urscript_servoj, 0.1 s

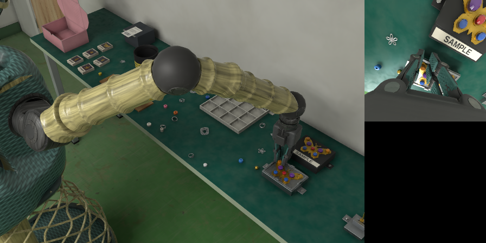R joints 155 49 -20 90 -40 -52 -19, 606 -761 846, -1 0 -100, 4 -100 0, 17. Torso joints 522. Camera -356 -1188 1923, 55 51 -66, 65 -76 -5
servoj([2.7116, 0.8535, -0.3520, 1.5666, -0.6978, -0.9023, -0.3387])
rq_move(216)
set_torso([0.522])

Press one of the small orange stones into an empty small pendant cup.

servoj([2.7256, 0.8502, -0.3579, 1.5719, -0.6949, -0.9024, -0.3394])
rq_move(193)
